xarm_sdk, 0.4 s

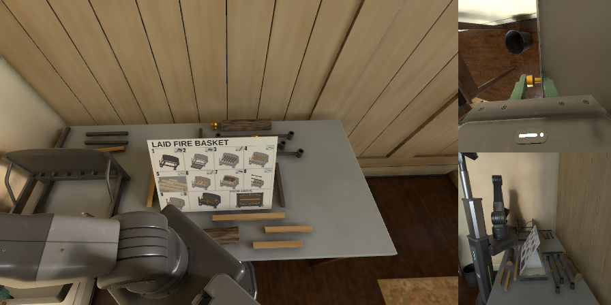R 309 330 141, -26 29 -92, 61 -70 -38, 31. Base. Camera -124 -53 810, 34 -43 -83, -78 -62 0
arm.set_servo_cartesian([309.5, 329.6, 141.0, -157.4, 0.3, 41.1])
arm.set_gripper_position(239)
base.move(0.0, 0.0, 0.0)

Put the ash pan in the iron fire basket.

arm.set_servo_cartesian([310.6, 327.3, 128.8, -159.0, 0.4, 40.9])
arm.set_gripper_position(0)
base.move(0.1, 0.2, 0.0)
